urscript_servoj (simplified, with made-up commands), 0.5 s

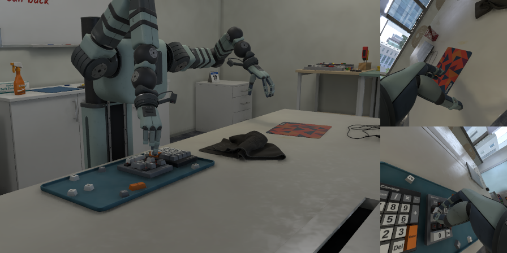R joints 144 -10 -15 129 4 13 35, 451 -315 54, -2 0 -100, 79 -62 -1, 5, tips 13 26 104, 13 50 106, 6 37 56, -8 35 50. L joints 132 98 78 133 83 3 -59, 377 379 127, 1 0 -100, -100 8 -1, 77, tips 12 6 104, 17 -82 106, 4 -85 105, -11 -85 102. Torso joints 590. Base. Camera 1171 -1070 334, -61 77 -20, 78 62 -1
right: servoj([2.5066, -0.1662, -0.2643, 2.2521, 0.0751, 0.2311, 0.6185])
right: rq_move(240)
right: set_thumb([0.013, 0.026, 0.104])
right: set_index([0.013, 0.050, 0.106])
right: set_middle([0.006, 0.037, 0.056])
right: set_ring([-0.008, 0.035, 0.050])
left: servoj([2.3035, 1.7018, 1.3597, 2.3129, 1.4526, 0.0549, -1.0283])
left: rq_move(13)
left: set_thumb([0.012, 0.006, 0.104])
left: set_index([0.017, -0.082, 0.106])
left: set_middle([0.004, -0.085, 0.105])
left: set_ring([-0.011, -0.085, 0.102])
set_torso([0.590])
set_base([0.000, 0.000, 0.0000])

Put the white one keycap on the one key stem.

right: servoj([2.4593, -0.1856, -0.0365, 2.1317, 0.4958, -0.2836, 1.3984])
right: rq_move(255)
right: set_thumb([0.014, 0.032, 0.102])
right: set_index([0.014, 0.043, 0.104])
right: set_middle([0.006, 0.037, 0.057])
left: servoj([2.3050, 1.7010, 1.3613, 2.3148, 1.4541, 0.0534, -1.0257])
left: rq_move(12)
left: set_index([0.018, -0.085, 0.105])
left: set_ring([-0.011, -0.084, 0.102])
set_base([0.000, 0.000, -0.0003])
